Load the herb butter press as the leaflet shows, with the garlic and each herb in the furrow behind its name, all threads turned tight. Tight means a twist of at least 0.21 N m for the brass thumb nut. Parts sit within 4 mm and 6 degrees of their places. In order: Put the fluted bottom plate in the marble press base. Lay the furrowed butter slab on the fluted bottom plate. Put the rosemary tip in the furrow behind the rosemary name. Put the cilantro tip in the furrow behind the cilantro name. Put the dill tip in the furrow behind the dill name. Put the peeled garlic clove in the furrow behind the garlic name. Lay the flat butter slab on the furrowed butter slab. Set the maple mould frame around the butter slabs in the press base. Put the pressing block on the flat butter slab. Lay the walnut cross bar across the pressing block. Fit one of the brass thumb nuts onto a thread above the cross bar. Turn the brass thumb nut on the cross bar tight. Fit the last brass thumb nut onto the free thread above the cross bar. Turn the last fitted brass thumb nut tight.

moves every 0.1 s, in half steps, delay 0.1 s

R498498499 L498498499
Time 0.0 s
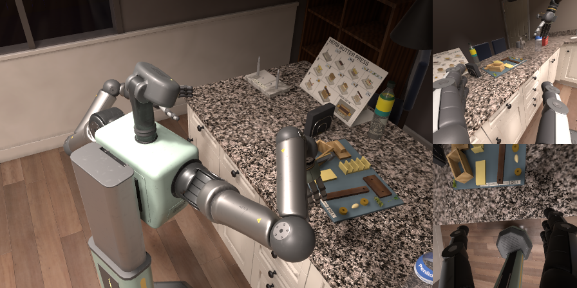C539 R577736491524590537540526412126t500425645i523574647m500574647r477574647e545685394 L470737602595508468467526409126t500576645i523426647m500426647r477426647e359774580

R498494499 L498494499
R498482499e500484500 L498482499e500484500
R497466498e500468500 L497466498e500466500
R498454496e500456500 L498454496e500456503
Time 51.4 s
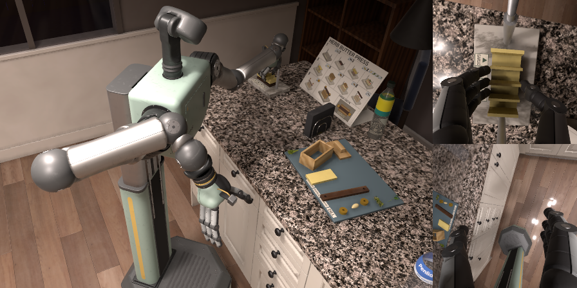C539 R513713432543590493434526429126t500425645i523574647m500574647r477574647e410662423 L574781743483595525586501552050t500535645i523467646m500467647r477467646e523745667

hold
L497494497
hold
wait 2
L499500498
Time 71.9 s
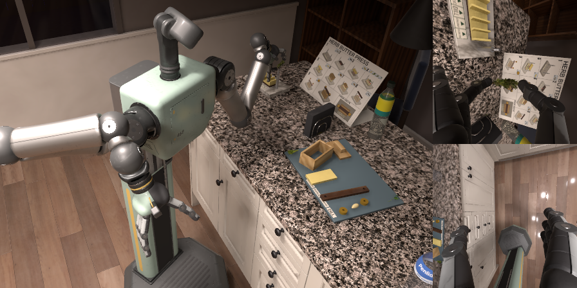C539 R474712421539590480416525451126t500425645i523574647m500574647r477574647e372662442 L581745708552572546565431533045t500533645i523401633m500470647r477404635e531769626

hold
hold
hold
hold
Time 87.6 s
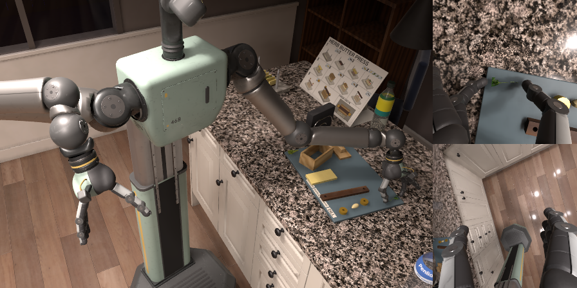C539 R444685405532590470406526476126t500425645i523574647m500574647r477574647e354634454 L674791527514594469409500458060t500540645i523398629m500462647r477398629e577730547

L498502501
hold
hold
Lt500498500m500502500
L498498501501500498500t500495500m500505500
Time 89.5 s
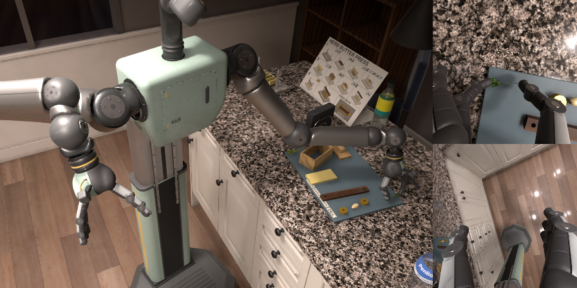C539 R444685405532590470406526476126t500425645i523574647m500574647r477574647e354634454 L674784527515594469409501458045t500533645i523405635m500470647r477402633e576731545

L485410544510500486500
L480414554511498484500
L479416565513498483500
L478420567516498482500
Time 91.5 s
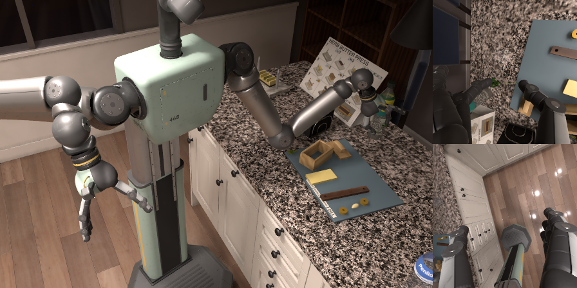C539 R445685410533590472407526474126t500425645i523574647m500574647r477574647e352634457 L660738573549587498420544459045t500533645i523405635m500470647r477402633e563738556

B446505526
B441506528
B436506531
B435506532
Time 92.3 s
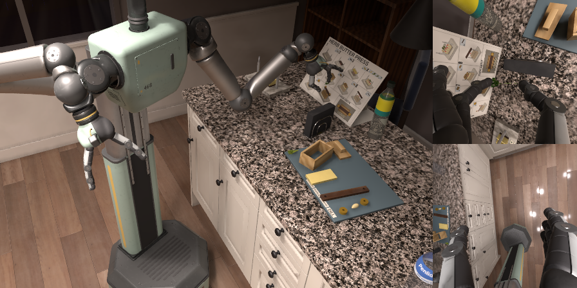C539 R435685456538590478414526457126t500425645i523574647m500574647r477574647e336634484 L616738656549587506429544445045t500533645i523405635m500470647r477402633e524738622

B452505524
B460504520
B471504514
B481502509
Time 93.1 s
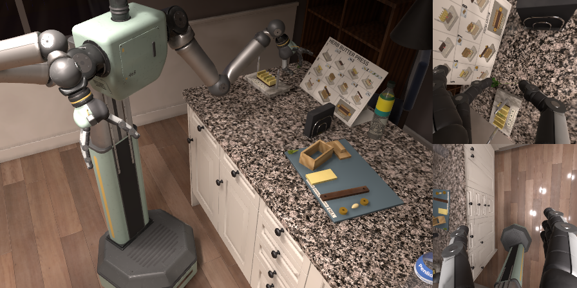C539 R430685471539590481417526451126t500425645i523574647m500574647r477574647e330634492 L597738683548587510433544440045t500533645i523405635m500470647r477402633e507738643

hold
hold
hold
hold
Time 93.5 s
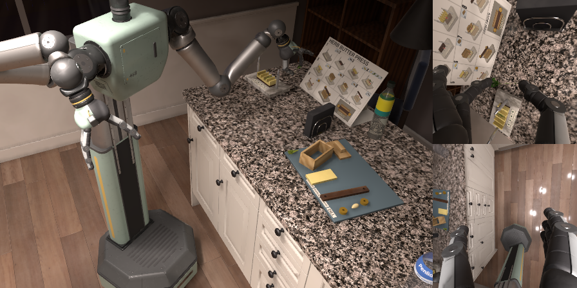C539 R430685471539590481417526451126t500425645i523574647m500574647r477574647e330634492 L597738683548587510433544440045t500533645i523405635m500470647r477402633e507738643

hold
hold
L494500517502500501500
L484502540505502503500
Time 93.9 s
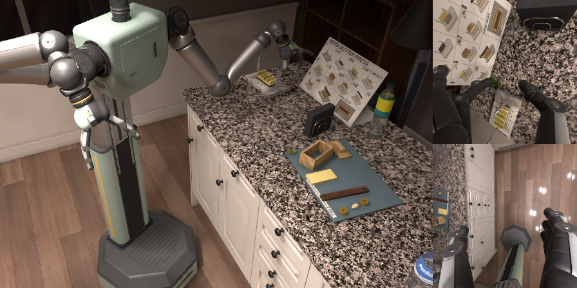C539 R431685470539590481417526451126t500425645i523574647m500574647r477574647e330634492 L597738684548587511433544440045t500533645i523405635m500470647r477402633e507738643

L475504565506502506500
L469506585507502507500
L467510595509504508500
L465514599508506510500
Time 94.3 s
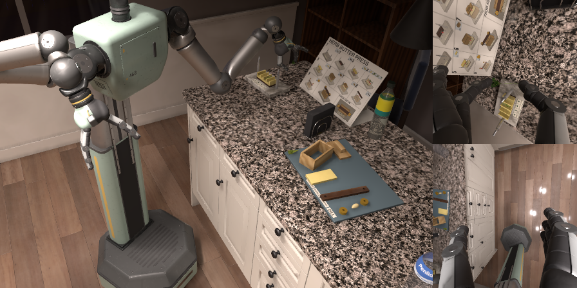C539 R430685471539590481417526451126t500425645i523574647m500574647r477574647e330634492 L591740701543589514429544444045t500533645i523405635m500470647r477402633e508737649

L467516595505506510500
L466518597502504511500
L466526597497506512500
L469536589491508513500
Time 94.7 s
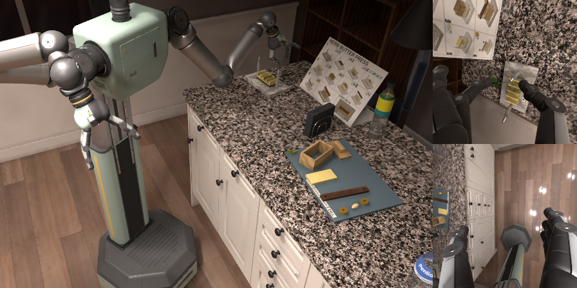C539 R430685471539590481417526451126t500425645i523574647m500574647r477574647e330634492 L583745722536592513423537448045t500533645i523405635m500470647r477402633e511734659

L474554576484508514500
L481568559476506515500
L489576536471506515500
L494576517470506514500
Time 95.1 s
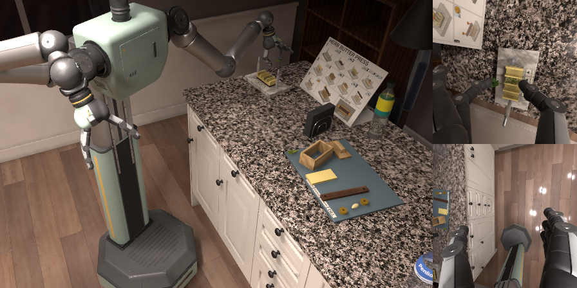C539 R430685471539590481417526451126t500425645i523574647m500574647r477574647e330634492 L579759735526596494417519448045t500533645i523405635m500470647r477402633e513727672

L498572506471504512500
L499564502472504510500
L498550499478504508500
L497534501485502505500
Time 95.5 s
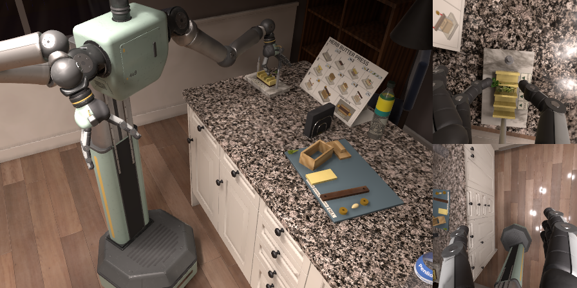C539 R431685471539590481417526451126t500425645i523574647m500574647r477574647e330634492 L579772736518595475415502448045t500533645i523405635m500470647r477402633e514722680

L496514500
L497502498
hold
hold
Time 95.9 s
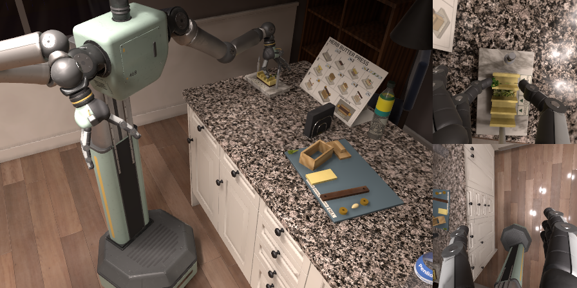C539 R431685471539590481417526451126t500425645i523574647m500574647r477574647e330634492 L579776735516594471414499448045t500533645i523405635m500470647r477402633e513719685

hold
hold
L496496502
hold
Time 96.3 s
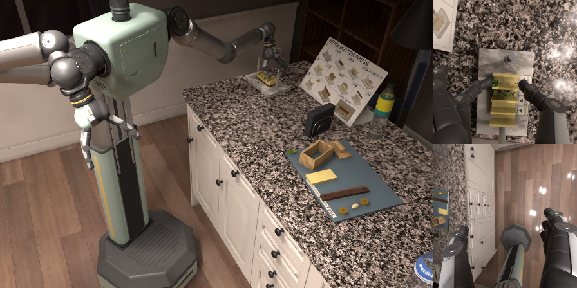C539 R431685471539590481417526451126t500425645i523574647m500574647r477574647e330634492 L579776735516594471414499448045t500533645i523405635m500470647r477402633e513719684

hold
hold
L496504500
L493512500498500499500
L493516500
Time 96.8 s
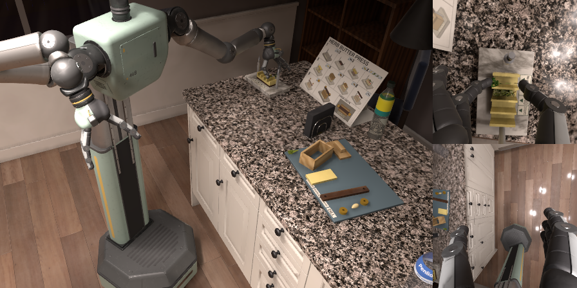C539 R431685471539590481417526451126t500425645i523574647m500574647r477574647e330634492 L579777735517594470414499448045t500533645i523405635m500470647r477402633e513719685

L494514501
L496516500
L496516500
L498514499
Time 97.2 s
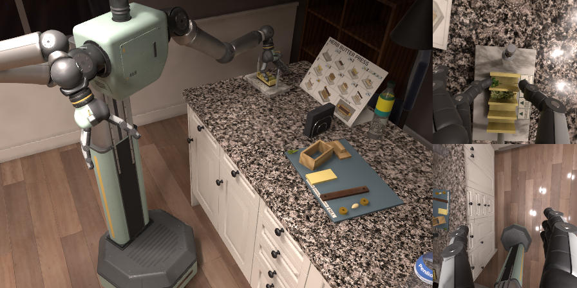C539 R431685471539590481417526451126t500425645i523574647m500574647r477574647e330634492 L578781736517594470414499448045t500533645i523405635m500470647r477402633e512720685

L498512499
L497508501
hold
hold
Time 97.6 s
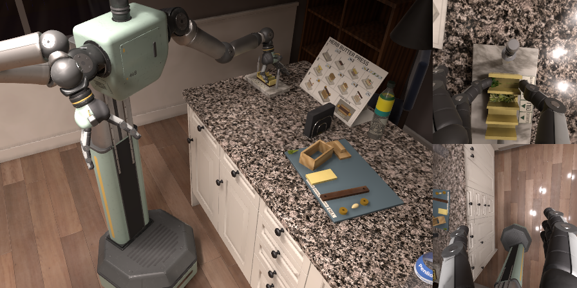C539 R430685471539590481417526451126t500425645i523574647m500574647r477574647e330634492 L578783736517594470414499448045t500533645i523405635m500471647r477402633e511720686

hold
Lt500499500m500502499
Lt500501500m500501500
L497496501m500499500
Lt500501500m500499500
Lt500501500m500498500
Lt500502500
Lt500505500m500495500
Lt500506500i500496497m500493500r500498498
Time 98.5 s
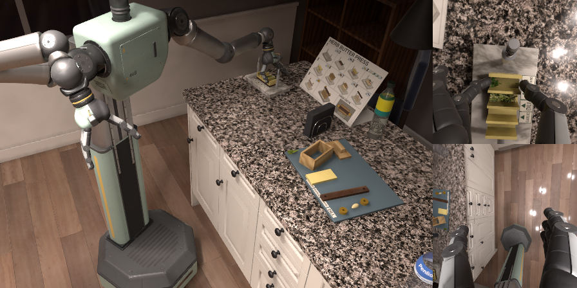C539 R431685471539590481417526451126t500425645i523574647m500574647r477574647e330634492 L578783736517594470414499448051t500536645i523405635m500468647r477402633e511720686

Lt500504500i500495497r500497497
Li500494496r500496497
Li500496497
hold
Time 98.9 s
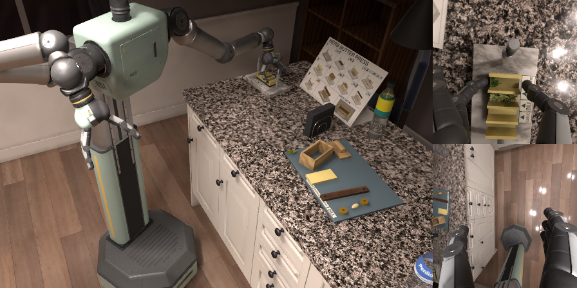C539 R431685471539590481417526451126t500425645i523574647m500574647r477574647e330634492 L578783736517594470414499448060t500540645i523399631m500462647r477400631e511720686

Lr500498498
Li500499499
L498488499504500498500
L498468499509498497500
L497440498516498494500
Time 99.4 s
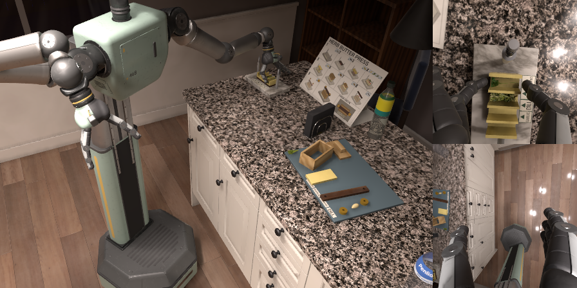C539 R431685471539590481417526451126t500425645i523574647m500574647r477574647e330634492 L578782736517594471414500448060t500540645i523398629m500462647r477398630e511721685

L495412497523496491500
L493396496528496490500
L493388496531496489500
L499392487531502489500e513508458
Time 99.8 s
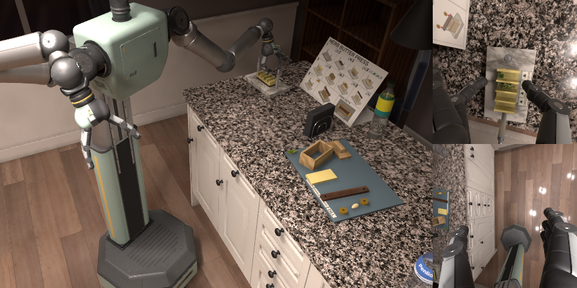C539 R431685471539590481417526451126t500425645i523574647m500574647r477574647e330634492 L578765735524596488416514447060t500540645i523398629m500462647r477398629e513727674

L505400470534516488500e518504454
L512422448533532490500e514506445
L519456427529548495500
L522482414527558499500
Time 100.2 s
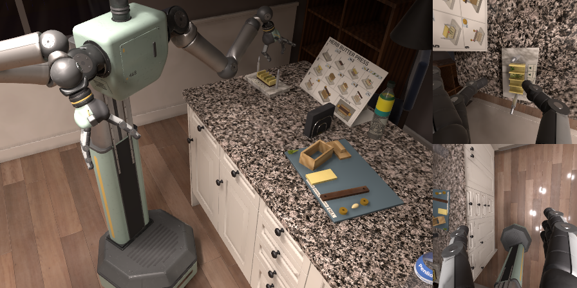C539 R430685471539590481417526451126t500425645i523574647m500574647r477574647e330634492 L580743727533594510412535469060t500540645i523398629m500462647r477398629e516729660

L524498411523560501500
L524504411522562500500
L524506411522562500500
L523506413523562501500
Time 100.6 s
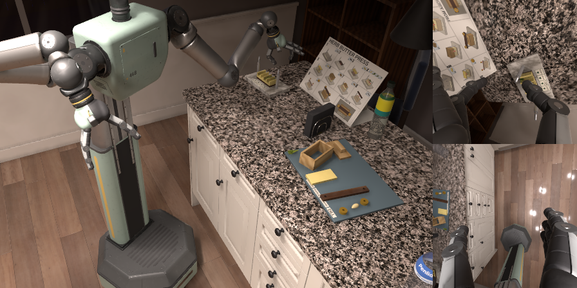C539 R431685471539590481417526451126t500425645i523574647m500574647r477574647e330634492 L585743710537592511408536512060t500540645i523398629m500462647r477398629e516731649

L520506413525560502500
L521508409525560502500
L517508411524558504500e495502452
L514508409524560506500e489506457
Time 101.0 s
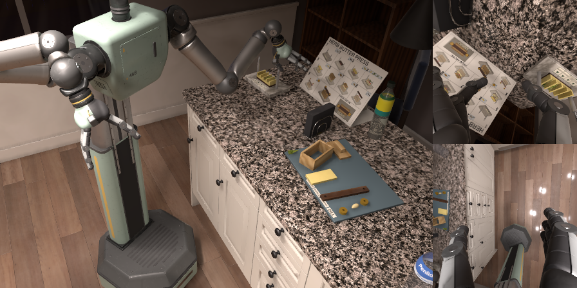C539 R430685471539590481417526451126t500425645i523574647m500574647r477574647e330634492 L591744690541591510423528558060t500540645i523398629m500462647r477398629e514733637

L511510409524558506500e480512468
L509512408526560507500e478512471
L505512411525560509500e478512479
L501514410524560511500e478512483
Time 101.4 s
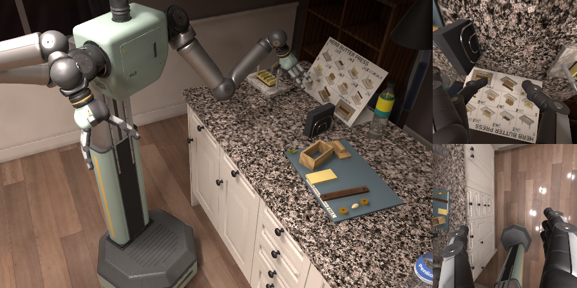C539 R430685471539590481417526451126t500425645i523574647m500574647r477574647e330634492 L594747670540591509457510590060t500540645i523398629m500462647r477398629e511735629

L498514411523558512500e479510484
L498514411522558514500e484510487
L497516410521558516500e487508487
L492518409520560517500e489502484
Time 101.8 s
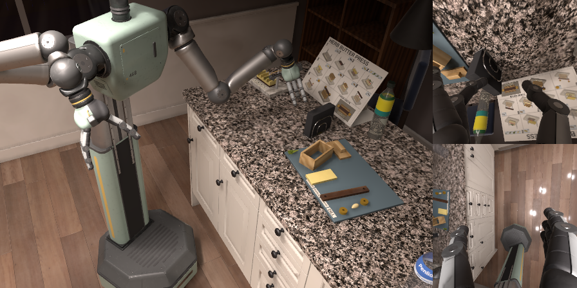C539 R430685471539590481417526451126t500425645i523574647m500574647r477574647e330634492 L594750649535593509501490600060t500540645i523398629m500462647r477398629e506737626

L489518410517560518500e492500487
L489518410515558517500e490506501
L488518411515558517500e492508512
L488518411514560519500e500504512
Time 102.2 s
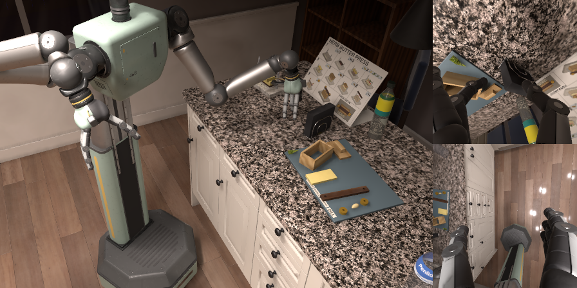C539 R430685470539590481417526451126t500425645i523574647m500574647r477574647e330634492 L592754628526596508547480586060t500540645i523398629m500462647r477398629e503738624

L488518411511562519500e506498506
L488528411510560521500e512492496
L489544414509558523500e517484480
L492564428510548525500
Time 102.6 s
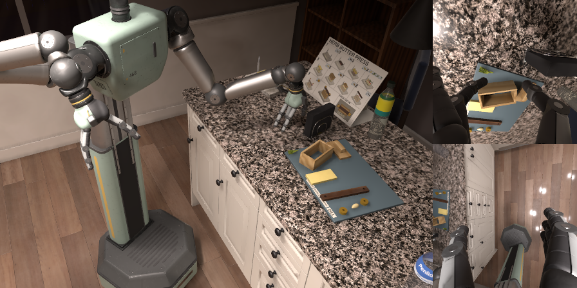C539 R430685471539590481417526451126t500425645i523574647m500574647r477574647e330634492 L589759608514599508582483554060t500540645i523398629m500462647r477398629e504738625

L497582457510528525500
L499582480509514523500
L499564497507504514500
L498536503503500507500
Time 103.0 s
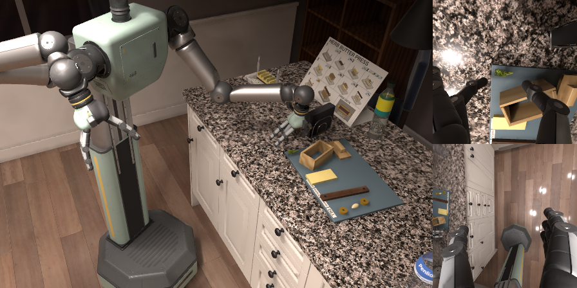C539 R430685470539590481417526451126t500425645i523574647m500574647r477574647e330634492 L588776597498599515595498531060t500540645i523398629m500462647r477398629e510734623

L498514503
hold
hold
L501498503500500500500
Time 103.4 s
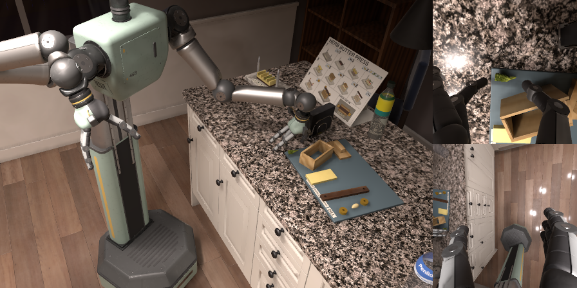C539 R430685471539590481417526451126t500425645i523574647m500574647r477574647e329634492 L588781597495599516595500531060t500540645i523398629m500462647r477398629e511733623

hold
hold
hold
L498510499500502500500
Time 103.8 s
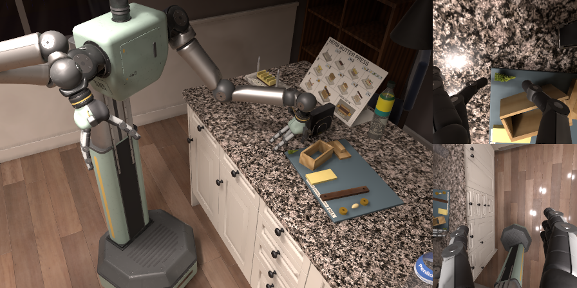C539 R430685470539590481417526451126t500425645i523574647m500574647r477574647e330634492 L588781597495599516595500531060t500540645i523398629m500462647r477398629e511733624

L499524497500504500500
L502536497500506500500
L504540498500508500500
L503534499
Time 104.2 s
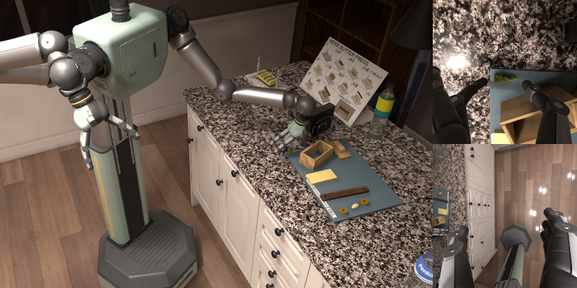C539 R430685470539590481417526451126t500425645i523574647m500574647r477574647e330634492 L588786596495598517596500528060t500540645i523398629m500462647r477398629e512732625

L501524503
hold
L496502502
hold
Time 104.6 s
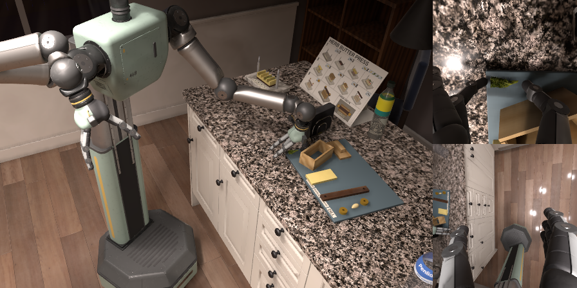C539 R430685470539590481417526451126t500425645i523574647m500574647r477574647e330634492 L589791596495598517597500526060t500540645i523398629m500462647r477398629e513732626

hold
L500498500500502500500t500498501m500502500
Lt500495501m500505500
Lt500491500
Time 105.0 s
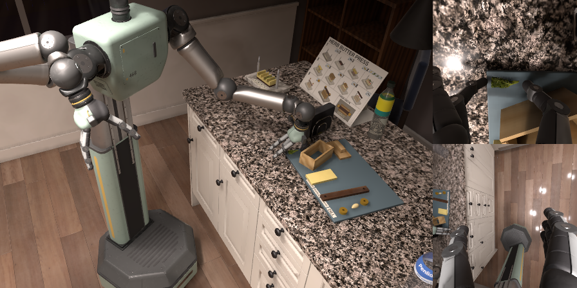C539 R430685470539590481417526451126t500425645i523574647m500574647r477574647e330634492 L588791596496598517597500526060t500540645i523398629m500462647r477398629e513732626

L499498502t500495500m500505500
Lt500495500m500501500
Lt500495500
Lt500498499i500502502m500504499r500502501
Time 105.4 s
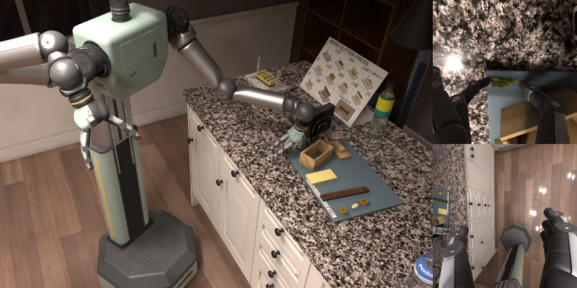C539 R430685470539590481417526451126t500425645i523574647m500574647r477574647e330634492 L589791596496598517597500525051t500535645i523398629m500465647r477398629e513732626

Lt500498499i500504503m500505499r500504503
Li500505504r500505504
Li500505504r500502502
L501494503r500502502
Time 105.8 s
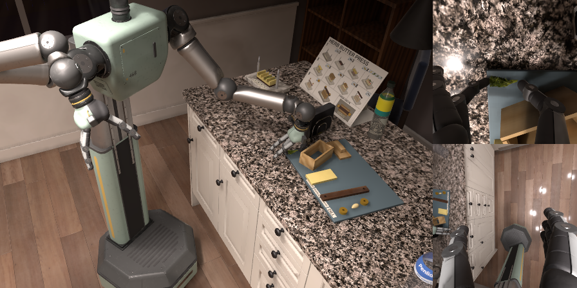C539 R430685470539590481417526451126t500425645i523574647m500574647r477574647e330634492 L588791596496598517597500525048t500532645i523401632m500466647r477401632e513732626

L501486503498500499500r500503502
L499472502496502495500t500499500
L496458502492502490500t500498500i500501501
L496432509488498482500
